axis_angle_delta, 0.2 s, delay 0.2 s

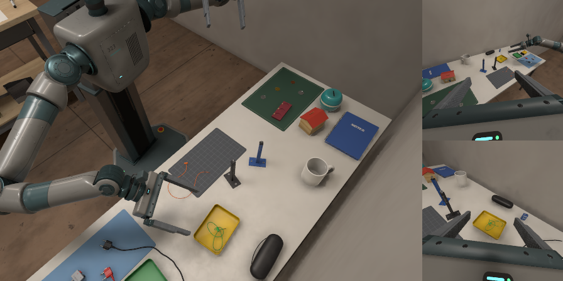R 669 -359 172, 77 32 -56, 38 -92 0, 128. L 427 264 379, 54 -70 -47, -68 -69 24, 128. Camera 907 -550 988, -33 45 -83, 84 54 -4

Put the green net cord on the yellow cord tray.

done
